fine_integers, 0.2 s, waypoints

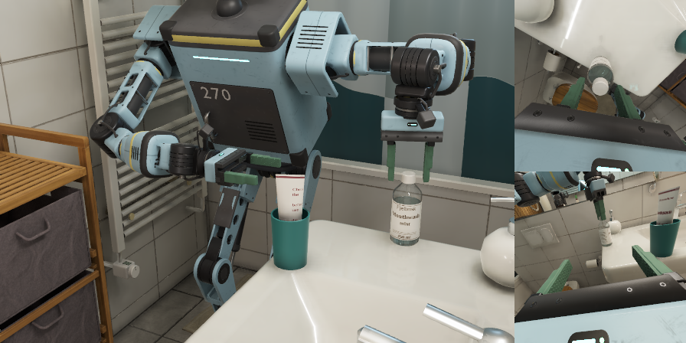R 419 258 98, -3 100 1, 100 3 0, 110. L 423 576 142, 1 1 -100, 30 -95 -1, 55. Camera 1528 844 569, -82 -45 -35, -47 88 -2
41883,25845,9785,-11790,-12226,-11919,10996,42337,57595,14232,-30960,-4790,-117,5451

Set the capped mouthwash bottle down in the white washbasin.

41896,25871,9766,-11790,-12224,-11917,10996,42336,57593,14732,-30950,-4786,-138,5451
